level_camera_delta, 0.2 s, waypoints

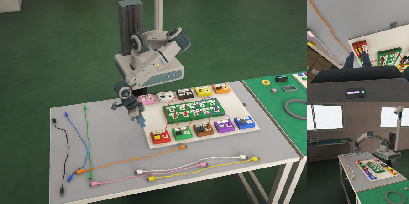R -55 1104 1238, 39 92 2, -4 0 100, 25. Base. Camera 1241, 0 62 79, 100 0 0

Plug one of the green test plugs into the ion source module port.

R477492488498485513500 B500500500
